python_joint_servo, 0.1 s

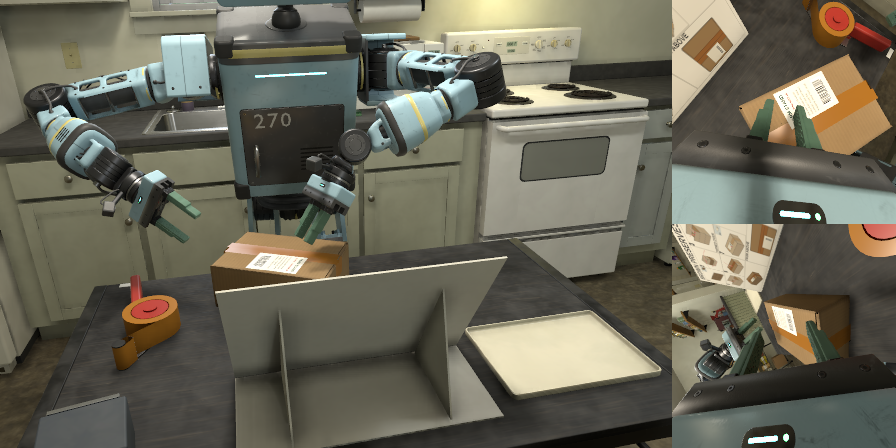R joints 31 83 -38 126 114 -25 36, 394 -249 948, 38 75 -54, -24 -48 -84, 60. L joints 111 29 -114 115 -122 35 -142, 446 -7 926, 27 -55 -79, -90 -43 0, 29. Torso joints 465. Base. Camera 1428 -68 1362, -91 12 -39, 14 99 -3
right.servo_j([0.550, 1.453, -0.659, 2.202, 1.992, -0.444, 0.627])
right.gripper.move(0.060)
left.servo_j([1.943, 0.513, -1.986, 2.014, -2.137, 0.618, -2.472])
left.gripper.move(0.029)
torso.move(0.465)
base.move(0.000, 0.000, 0.000)

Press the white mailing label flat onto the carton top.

right.servo_j([0.548, 1.450, -0.661, 2.199, 1.989, -0.445, 0.627])
left.servo_j([2.033, 0.646, -1.989, 2.079, -2.064, 0.647, -2.467])
left.gripper.move(0.069)
